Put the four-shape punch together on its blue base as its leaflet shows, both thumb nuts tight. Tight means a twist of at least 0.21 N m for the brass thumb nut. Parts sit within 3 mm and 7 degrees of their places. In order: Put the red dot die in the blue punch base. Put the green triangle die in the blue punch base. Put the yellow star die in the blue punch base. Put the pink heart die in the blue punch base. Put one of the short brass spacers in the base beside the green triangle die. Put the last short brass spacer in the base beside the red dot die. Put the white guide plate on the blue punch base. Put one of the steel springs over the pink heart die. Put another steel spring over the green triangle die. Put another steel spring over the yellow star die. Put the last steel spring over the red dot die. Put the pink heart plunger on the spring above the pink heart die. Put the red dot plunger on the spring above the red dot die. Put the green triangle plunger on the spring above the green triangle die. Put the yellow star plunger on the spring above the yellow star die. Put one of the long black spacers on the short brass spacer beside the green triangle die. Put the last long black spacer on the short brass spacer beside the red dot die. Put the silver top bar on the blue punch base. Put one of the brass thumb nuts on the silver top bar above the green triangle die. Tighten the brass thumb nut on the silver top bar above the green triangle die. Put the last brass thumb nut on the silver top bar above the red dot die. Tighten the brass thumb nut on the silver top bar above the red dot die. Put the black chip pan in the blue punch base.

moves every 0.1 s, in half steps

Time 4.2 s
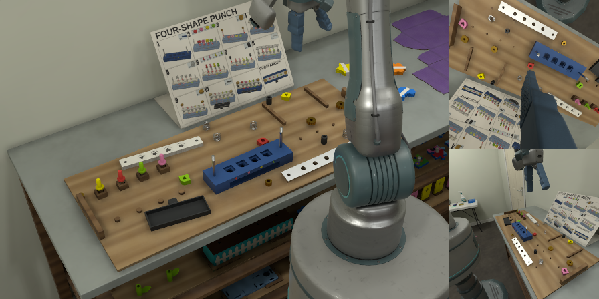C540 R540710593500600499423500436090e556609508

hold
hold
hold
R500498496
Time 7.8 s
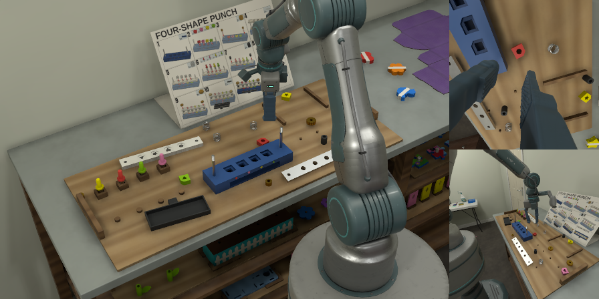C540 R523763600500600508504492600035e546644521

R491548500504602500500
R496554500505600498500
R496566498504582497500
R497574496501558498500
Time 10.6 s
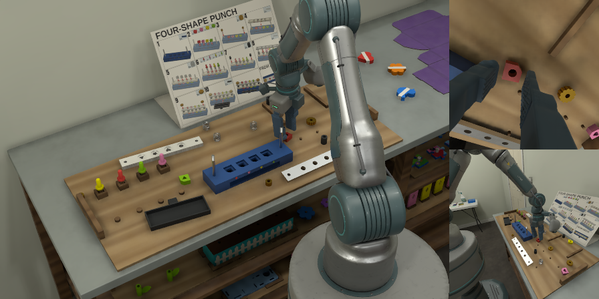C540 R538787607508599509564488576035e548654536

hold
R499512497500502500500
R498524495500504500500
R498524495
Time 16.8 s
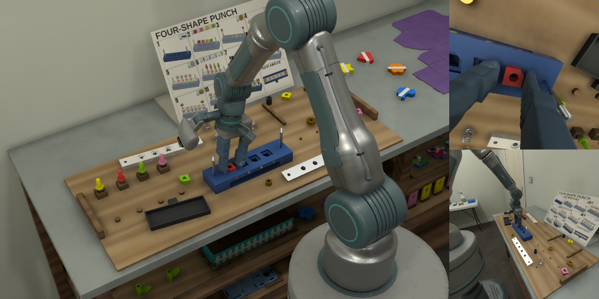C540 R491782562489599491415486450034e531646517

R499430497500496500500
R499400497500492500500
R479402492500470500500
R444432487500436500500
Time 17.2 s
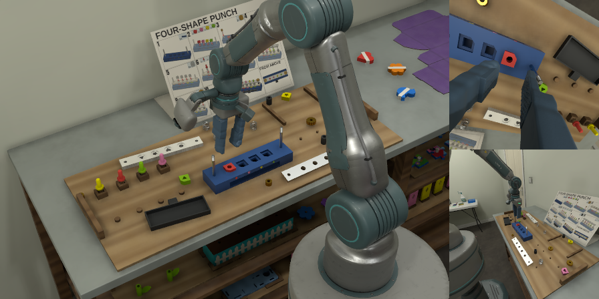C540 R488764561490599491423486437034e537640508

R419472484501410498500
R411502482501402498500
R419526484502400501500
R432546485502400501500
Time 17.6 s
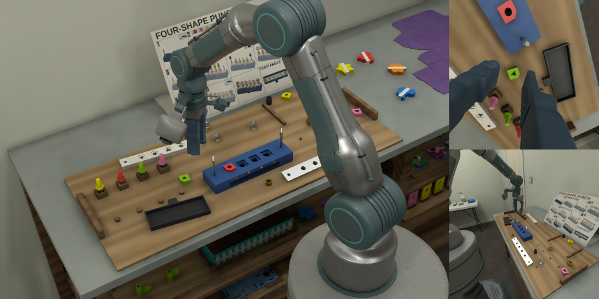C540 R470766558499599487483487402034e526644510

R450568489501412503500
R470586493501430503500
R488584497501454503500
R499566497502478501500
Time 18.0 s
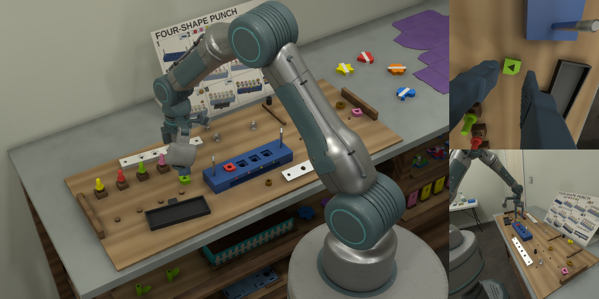C540 R464783557504599488528488405034e514654516

R503540499
hold
hold
hold
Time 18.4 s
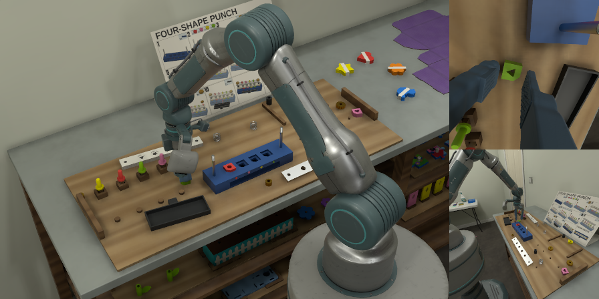C540 R464786557504599489529488405034e512656517

hold
hold
R502498501
R504498502
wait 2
R501498498
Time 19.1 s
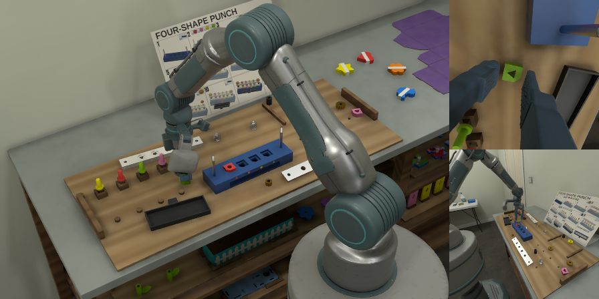C540 R465786557504599489528488405034e512656518

R501500498
R503512499500498500500
R503524499500496500500
R502524501
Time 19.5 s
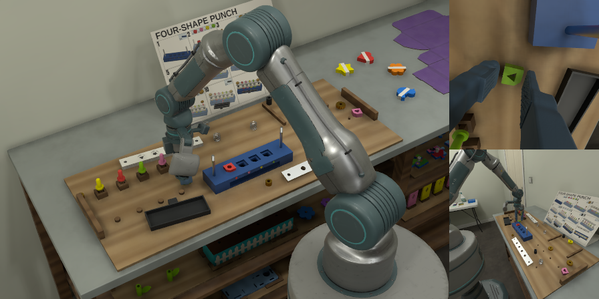C540 R465790557504599489530488405034e511658519

R502516501500498500466
R502506501
hold
hold
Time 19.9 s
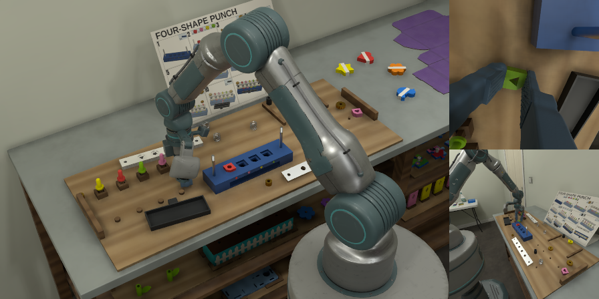C540 R465792558504599489531488406025e510659520

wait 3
R503494499
R503486499
R502462501
R500432500
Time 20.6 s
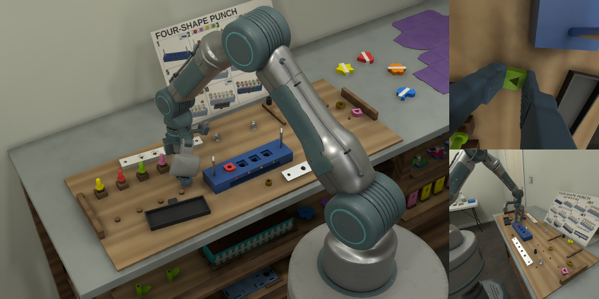C540 R465790558504599489531488406025e511657519

R501398498
R509378500
R540390510498496499500
R576420523498492499500
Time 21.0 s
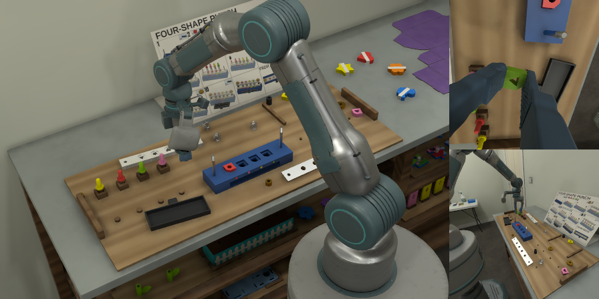C540 R467767558504599489532488406025e520648511

R608466534498488499500
R627500541498488499500
R635520542499486497500
R635524542501486498500
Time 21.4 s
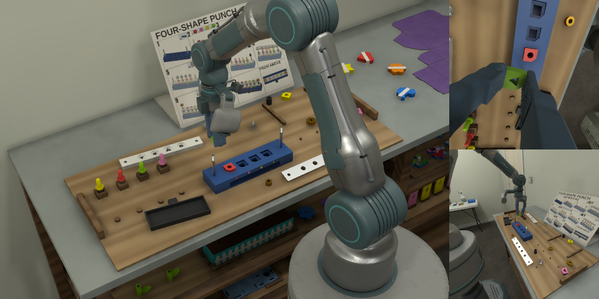C540 R491764566504599488540487409025e533643512

R633524541501486498500
R630526540502486496500
R604544532502488496500
R574562522502492496500
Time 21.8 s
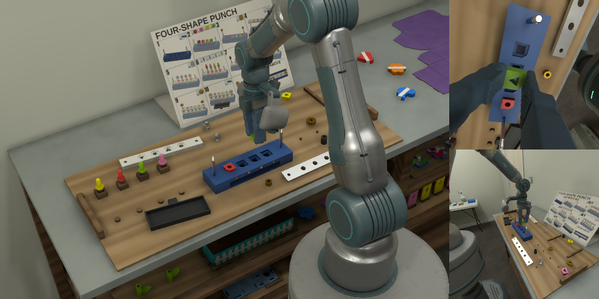C540 R517771574505599488549487414025e542643517

R539564512501496498500
R514550502
R504526497
R500506496
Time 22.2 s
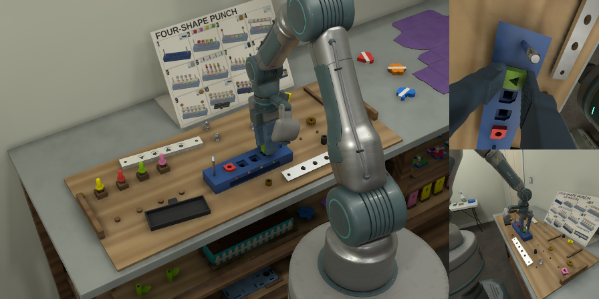C540 R522782576506599488550487415025e541647524

hold
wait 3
R499498497
hold
hold
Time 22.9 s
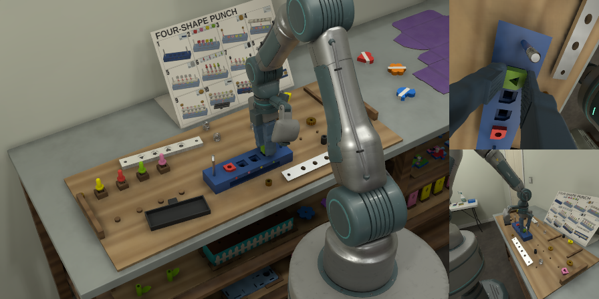C540 R522782576506599489550487414025e541647524

R499498497
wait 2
R498500495490500502500
R499502493480500504500
R500506496485500504500
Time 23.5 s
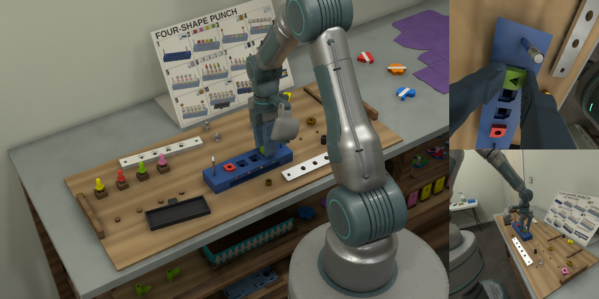C540 R521782575505599484550484415025e541649527

R499504497
R501502498
R502498501
hold
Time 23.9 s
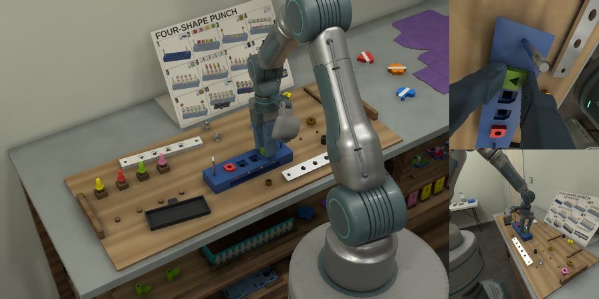C540 R521783575504598480551481416025e541650528

R502500501
R500500500503500499500
R500500500507500499500
R499502497510500498500
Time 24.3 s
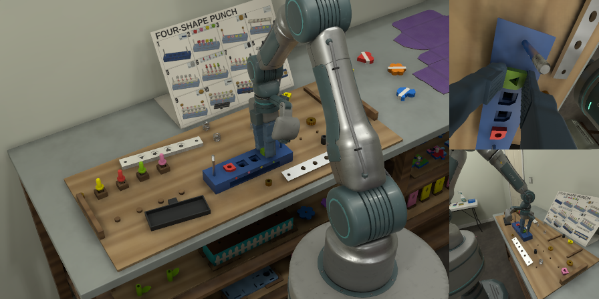C540 R522784575505598482551482416025e541649528

R497502496512500499500
hold
R499500497503500499500
hold
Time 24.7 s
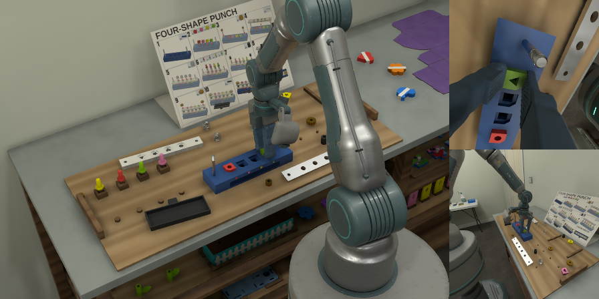C540 R521784575506599487550486415025e541648526

hold
R501498498
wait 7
R501498498500500500510
R501498498500500500509
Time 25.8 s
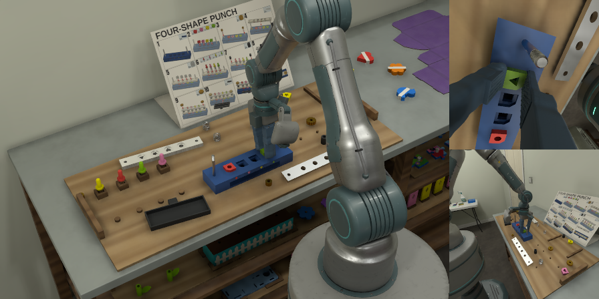C540 R521784575506599486550485415025e541648526

hold
hold
hold
R500500496
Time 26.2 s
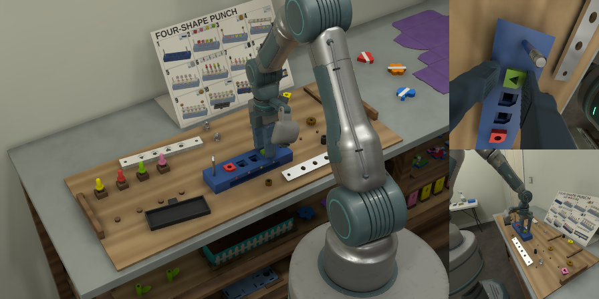C540 R522784575506599487550486415033e541648526

hold
R501484494500500500500
R501458494
R501422498
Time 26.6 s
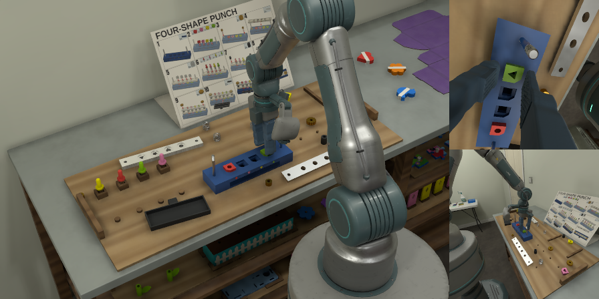C540 R522778575506599487550486415034e542646523

R501394503500498500500
R510406531500492500500
R521444577500482500500
R531490612500474500500
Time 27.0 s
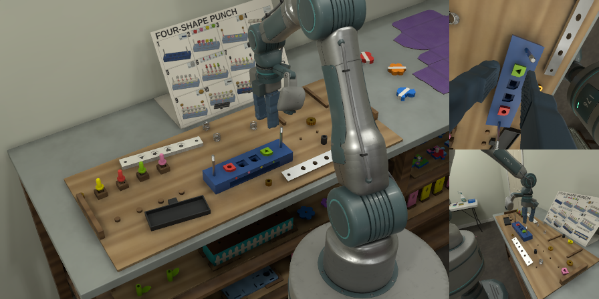C540 R524763586506599488558486419034e545643519

R535520625501470498500
R536534624503468499500
R534536623503464499500
R534536623503462499500
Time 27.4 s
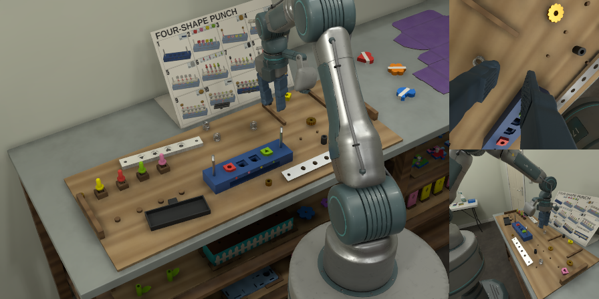C540 R532769612509599489575486436034e545655537

R534538625504462500500
R534538623504464500500
R534536623504466500500
R533538617504470500500
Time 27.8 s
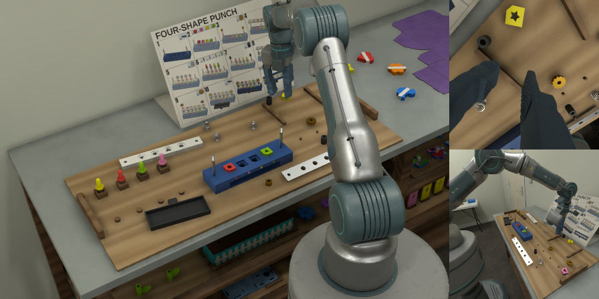C540 R539777638511599493589487457034e547674554

R531540608504474500500
R524540580504482500500
R513540546504490500500
R505530518
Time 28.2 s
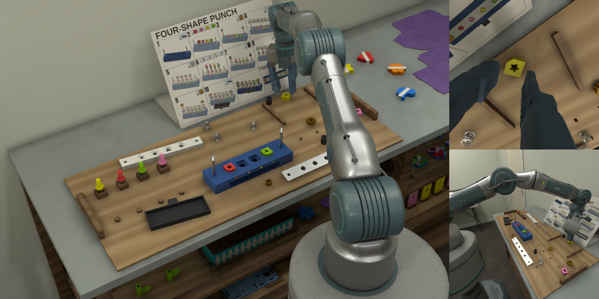C540 R543786653511599495593488467034e549695564

R501514503503498499500
hold
hold
hold
R501500498
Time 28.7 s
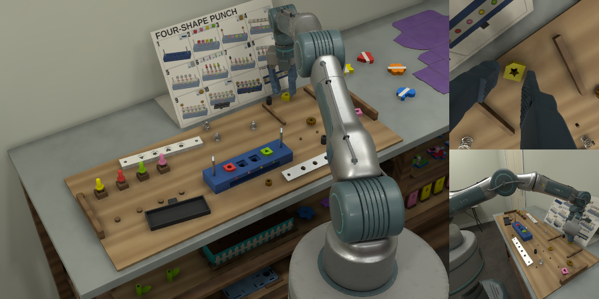C540 R543787653512599496594488467034e549696565

R503512499502504501500
R504522502500506500500
R502522501500504500500
R500516500500502500466
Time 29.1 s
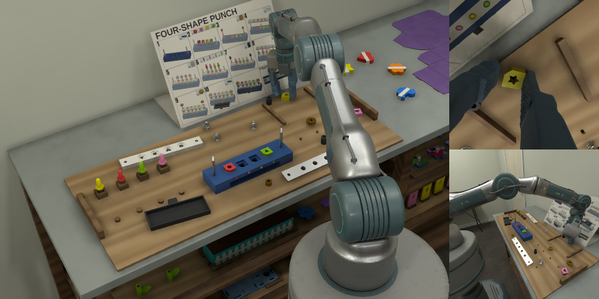C540 R543791654511599495593488464034e549700566

hold
hold
hold
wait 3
R500494496
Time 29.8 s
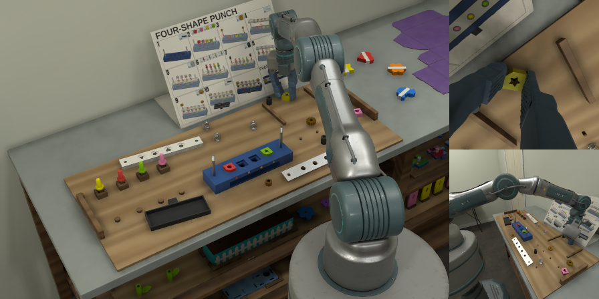C540 R543792654511599495593488464025e549700566

R498486495500502500500
R494468484500510500500
R487452467502522501500
R476450438502554501500
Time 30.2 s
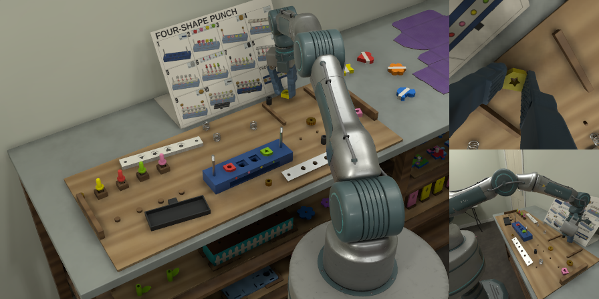C540 R542787651511599495589488457025e549694564

R465460415500586500500
R462472409497602501500
R464478414497604501500
R466482422498604504500
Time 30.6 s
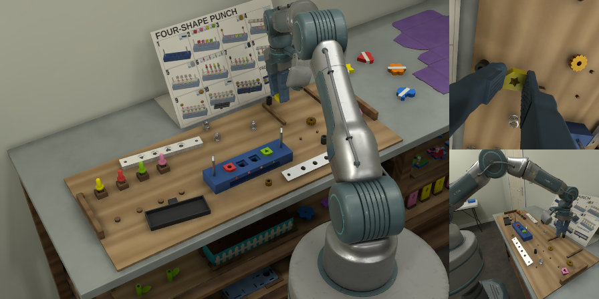C540 R535781634506599490542489410025e547677555

R467482425498604504500
R470482428498606504500
R469482430497606501500
R470482433497604501500
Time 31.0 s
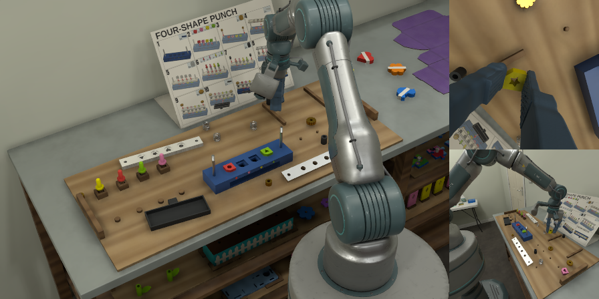C540 R528778619497599489468489406025e547664546

R470484433499604502500
R472484433499604502500
R472482433499604502500
R472482433499604502500
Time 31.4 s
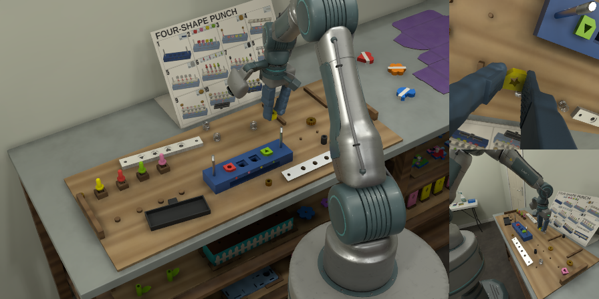C540 R522775606490599494412488454025e547654535

R470482433500604500500
R469482430500604500500
R471482426500604500500
R469482421499606502500
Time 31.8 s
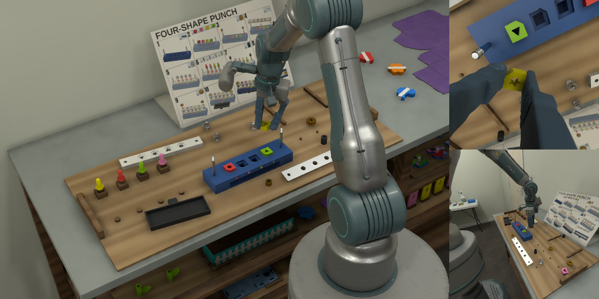C540 R516772593489599502402489519025e545645522

R468488418499604502500
R472516429500592500500
R478546445500576500500
R486556469497546501500
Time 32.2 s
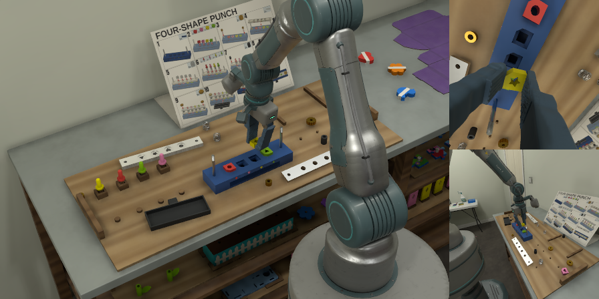C540 R510775577493599510443488581025e542641514

R497544488
R502522496500502500500
hold
hold
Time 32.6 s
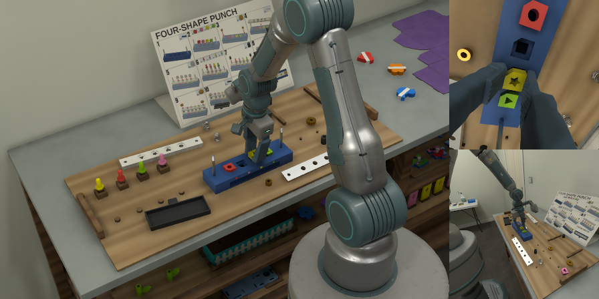C540 R509782576494599509449489585025e539643517

hold
R498500499503502512500
R499502502508502521500
R502502501506502516500
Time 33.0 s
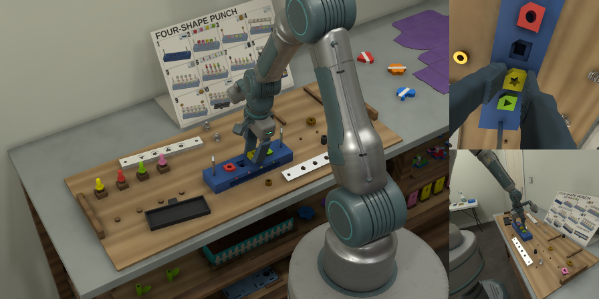C540 R509782576487598512451483585025e541642517

R503502499
R502502496
R504500497
R506496496502500501500
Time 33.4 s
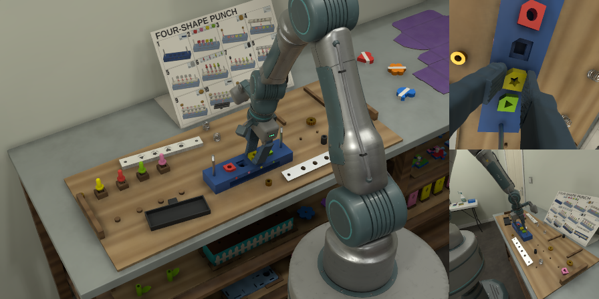C540 R509783576484598513451481585025e542643517

hold
R504500497499500497500
R504502497497500492500
R502504496496500489500
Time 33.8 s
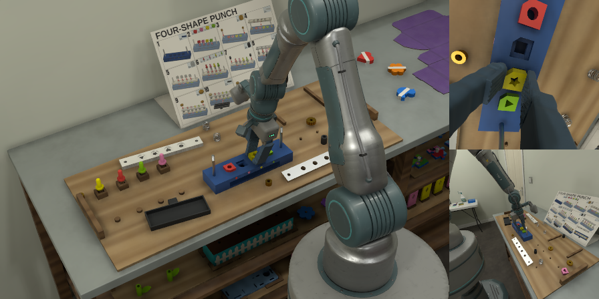C540 R509783576485598513451481585025e542643517

R499504497497500488500
hold
R501500498
hold
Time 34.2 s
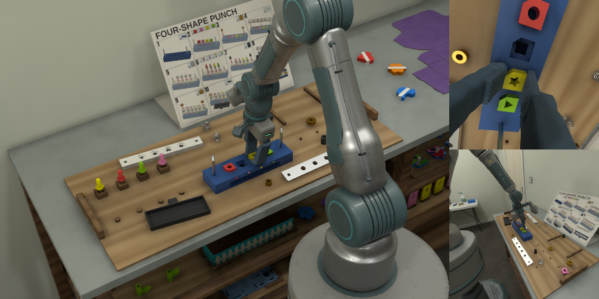C540 R509784576492599511450486586025e540644518

hold
R501498498500500500510
R501498498500500500509
hold
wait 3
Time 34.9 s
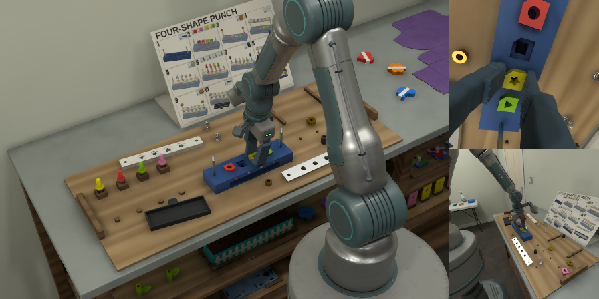C540 R509784576491599511450486586030e540644518

hold
hold
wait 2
R499494497
R499470497
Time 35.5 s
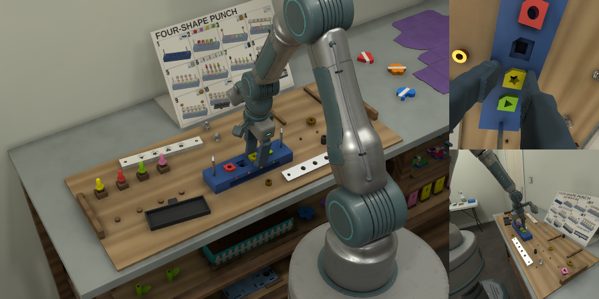C540 R509784576492599511450486586034e540644518

R500442500
R504404502
R516388508500502500504
R551412533
